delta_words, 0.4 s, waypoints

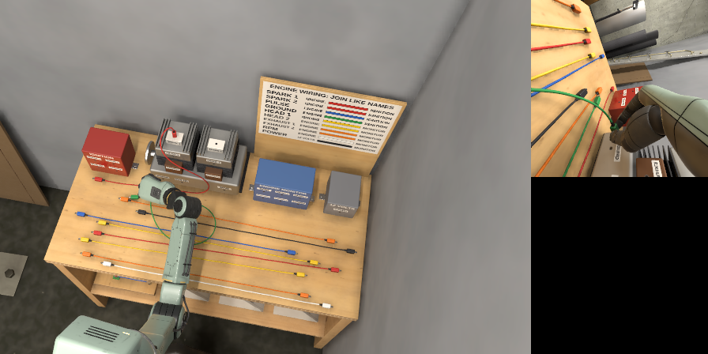R -286 1670 770, -5 77 64, -97 -17 14, 0, tips 21 44 149, 21 71 150, 8 54 75, -14 52 67. Base. Camera 1746, 5 90 44, 100 -6 0

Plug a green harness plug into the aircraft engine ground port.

R right 18 down 20 away 8 tipaway 1 ccw 2t503516495i503483494m500500500r500500500 B500500500
